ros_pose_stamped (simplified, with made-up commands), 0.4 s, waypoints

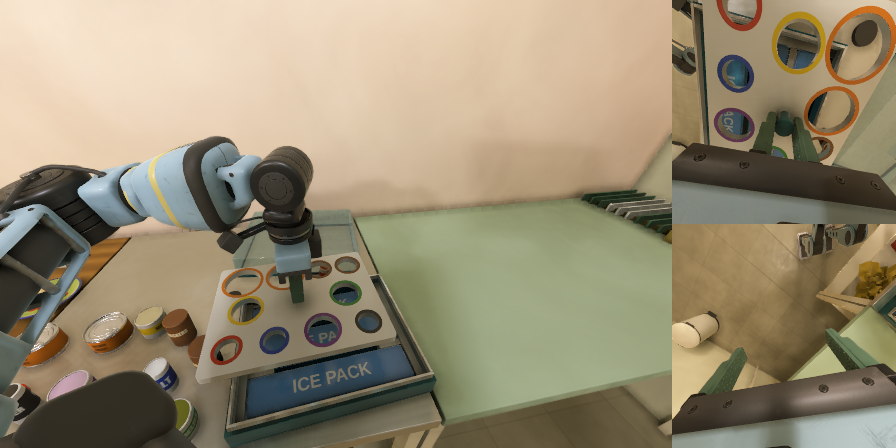R 340 -369 337, 0 0 -100, 0 100 0, 110. L 436 252 126, 0 1 -100, 74 67 0, 23. Base. Head 30 32. Camera 212 44 450, 74 42 -53, 49 -87 0
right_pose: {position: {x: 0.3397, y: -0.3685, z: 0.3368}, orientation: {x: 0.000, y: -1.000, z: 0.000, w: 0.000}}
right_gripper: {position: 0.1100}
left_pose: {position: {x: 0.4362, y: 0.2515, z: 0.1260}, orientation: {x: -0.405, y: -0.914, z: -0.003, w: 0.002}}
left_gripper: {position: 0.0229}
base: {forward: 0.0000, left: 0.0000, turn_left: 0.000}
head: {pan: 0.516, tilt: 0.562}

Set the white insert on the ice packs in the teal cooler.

right_pose: {position: {x: 0.3396, y: -0.3687, z: 0.3368}, orientation: {x: 0.000, y: -1.000, z: -0.001, w: 0.000}}
left_pose: {position: {x: 0.4343, y: 0.1966, z: 0.1071}, orientation: {x: -0.405, y: -0.914, z: -0.002, w: 0.001}}
left_gripper: {position: 0.0159}
base: {forward: -0.0001, left: 0.0001, turn_left: 0.000}
